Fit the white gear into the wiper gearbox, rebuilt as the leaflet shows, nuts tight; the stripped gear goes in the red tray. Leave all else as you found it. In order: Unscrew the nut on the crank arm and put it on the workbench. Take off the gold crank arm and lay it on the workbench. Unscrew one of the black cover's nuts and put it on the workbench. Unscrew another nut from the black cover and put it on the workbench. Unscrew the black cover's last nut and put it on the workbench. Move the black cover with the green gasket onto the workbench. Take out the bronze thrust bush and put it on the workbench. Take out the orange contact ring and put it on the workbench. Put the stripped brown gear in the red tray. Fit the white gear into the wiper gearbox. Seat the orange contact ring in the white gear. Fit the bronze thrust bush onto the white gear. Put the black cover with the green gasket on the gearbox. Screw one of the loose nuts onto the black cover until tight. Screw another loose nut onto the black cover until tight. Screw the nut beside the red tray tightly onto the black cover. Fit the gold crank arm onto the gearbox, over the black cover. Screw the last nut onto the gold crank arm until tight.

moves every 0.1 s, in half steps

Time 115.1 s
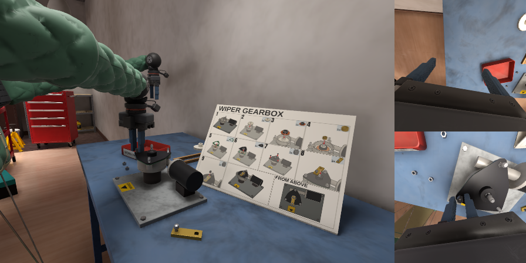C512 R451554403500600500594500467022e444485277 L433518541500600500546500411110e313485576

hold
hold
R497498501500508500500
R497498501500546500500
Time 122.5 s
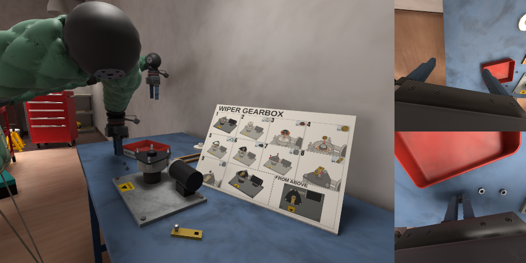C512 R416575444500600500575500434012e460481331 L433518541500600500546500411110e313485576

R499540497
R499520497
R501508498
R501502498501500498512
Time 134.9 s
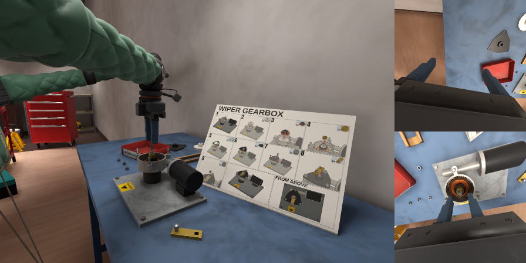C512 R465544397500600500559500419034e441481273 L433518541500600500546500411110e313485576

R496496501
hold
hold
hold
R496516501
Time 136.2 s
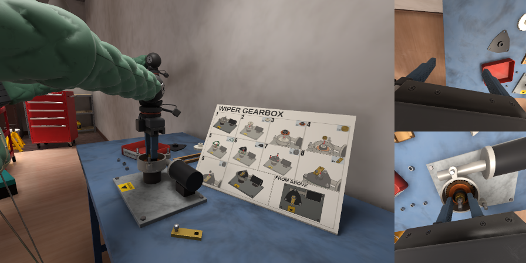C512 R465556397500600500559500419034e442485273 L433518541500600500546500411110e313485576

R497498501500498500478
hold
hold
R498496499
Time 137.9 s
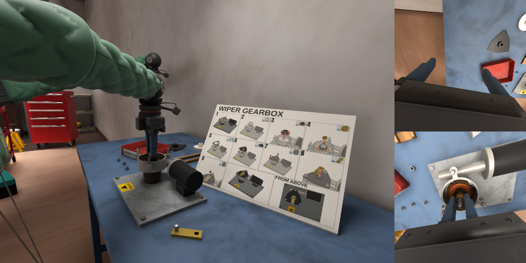C512 R465554397500600500560500420020e442484273 L433518541500600500546500411110e313485576

R497450501
R497446501
R498438499e500474513
R501430498
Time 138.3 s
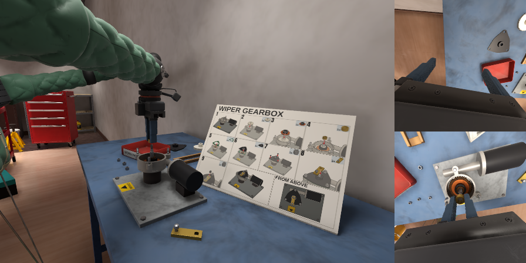C512 R465542397501600500560500420020e441481273 L433518541500600500546500411110e313485576

R510422491499502502500
R522422480499504502500
R540434463500504500500
R557450448500506500500e488498481
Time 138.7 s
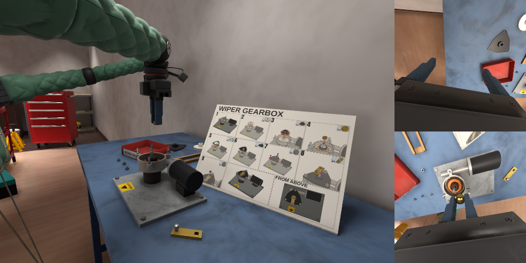C512 R472527391500600501558501418020e438478270 L433518541500600500546500411110e313485576

R566490438e490510480
R571524436499504497500e494524481
R571552436499504497500e496532482
R571568436498504499500
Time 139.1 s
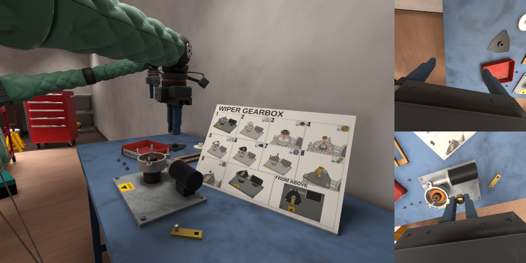C512 R488534377500600500555500416020e434482263 L433518541500600500546500411110e313485576

R571574438500504500500
R571576436501506498500
R571576436e502528494
R568574439499504497500
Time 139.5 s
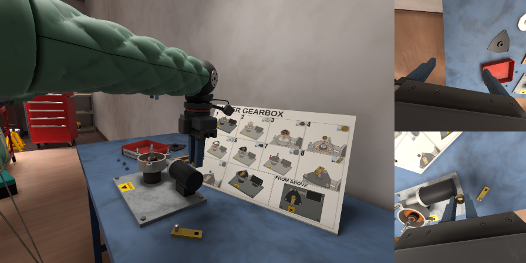C512 R504551363499600500552501415020e433490258 L433518541500600500546500411110e313485576

R565572442499504497500
R558574448501504498500
R543574462501504498500
R524572479500504500500e516518516
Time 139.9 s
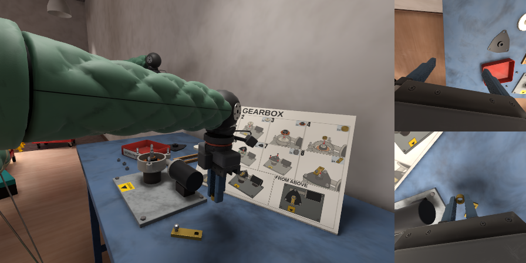C512 R515568353500600500549501413020e433496257 L433518541500600500546500411110e313485576

R510564491e517514519
R501554498e517514519
R496536501499500497500e515508518
R495520502
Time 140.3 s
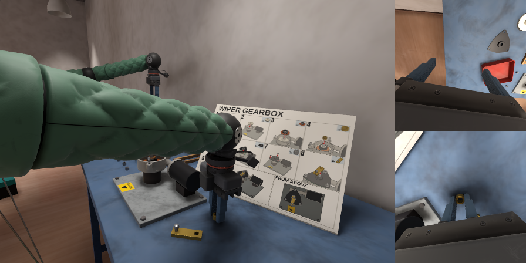C512 R516579352500600500549500413020e434498258 L433518541500600500546500411110e313485576

R497506501
R497500501500500500514
R497498501
hold
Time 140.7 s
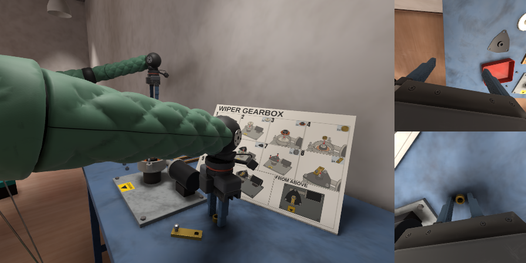C512 R516580352500600500549500413034e434499258 L433518541500600500546500411110e313485576

hold
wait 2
R497476501
R497456501500500500515
R496436501
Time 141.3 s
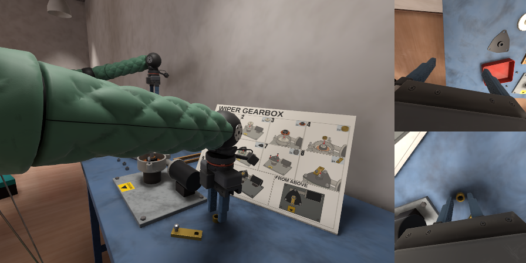C512 R516576352500600500549500413034e434498258 L434518541500600500546500411110e313485576

R493426502
R485418512500498500500
R471420522500496500500e506474513
R454418539500496500500e507470515
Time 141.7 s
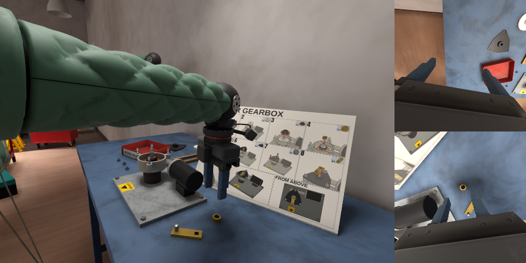C512 R513560355500600500550500413049e432494257 L433518541500600500546500411110e313485576

R437418552500496500500e509470518
R428420560500496500500e513474524
R427420563500496500500e515470529
R425422563499496502500e517466531
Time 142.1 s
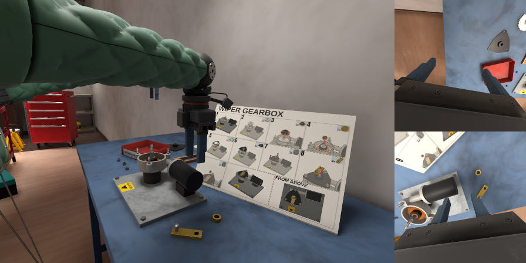C512 R499543367501600500553500415049e433488258 L433518541500600500546500411110e313485576

R425426563499496502500e518466534
R424444565500496500500e519470536
R424464565500496500500e521472541
R422480564499494502500e523478542
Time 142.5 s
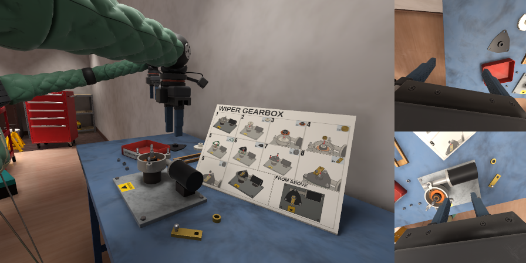C512 R484532381501600500555499417049e435481264 L433518541500600500546500411110e313485576

R424492565e525480543
R431500558502496501500e523484542
R437502552502496501500e523488542
R453520538500496500500e522496535
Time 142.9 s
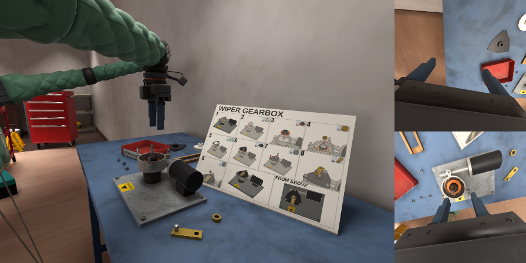C512 R469531394500600500558500419049e438477270 L433518541500600500546500411110e313485576

R469540523500496500500e519506530
R483558511e517520519
R495568502e516526514
R498574499e516528514
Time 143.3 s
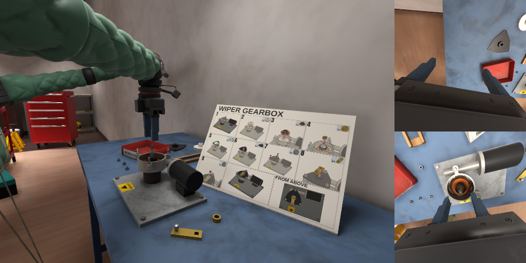C512 R465543397500600500559499420049e441480273 L433518541500600500546500411110e313485576

R498572499e515528512
R498562499e514526514
R498546499e512518513
R496526499
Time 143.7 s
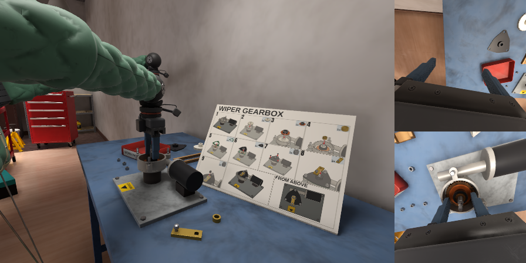C512 R465557397500600500559500420049e442485273 L433518541500600500546500411110e313485576

R496514499
R498508499
R497502501500500500479
R497500501
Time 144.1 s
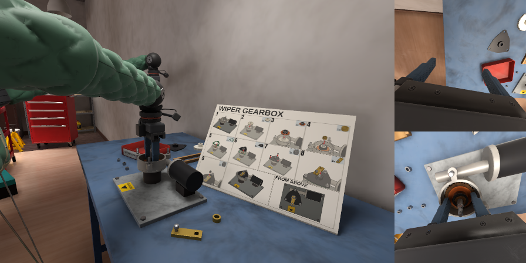C512 R465560397500600500559500420047e443486274 L433518541500600500546500411110e313485576

hold
R498498499
hold
hold
R498478499500500500490
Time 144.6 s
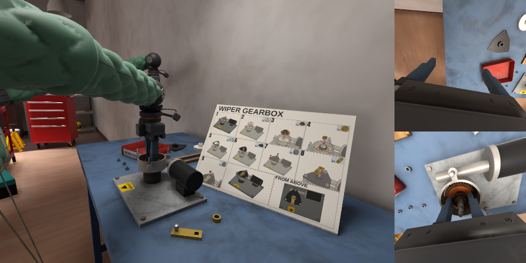C512 R465560397500600500559500420035e443486274 L433518541500600500546500411110e313485576

R498460499
R498448499
R496444499
R497442501e500478511
